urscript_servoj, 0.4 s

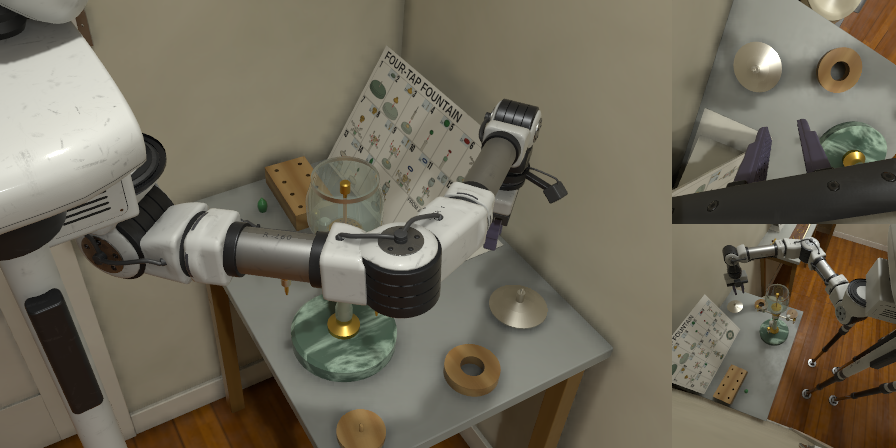R joints 54 95 -92 87 -85 88 85, 801 -106 208, -1 0 -100, -80 -60 1, 31. Torso joints 675. Base. Camera 103 -743 1063, 38 63 -67, 85 -52 0
servoj([0.9409, 1.6502, -1.6133, 1.5110, -1.4869, 1.5414, 1.4918])
rq_move(183)
set_torso([0.675])
set_base([0.000, 0.000, 0.0000])

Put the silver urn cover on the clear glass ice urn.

servoj([0.7792, 1.5227, -1.7032, 1.1601, -1.5675, 1.4321, 1.3052])
set_base([0.000, 0.000, -0.0001])
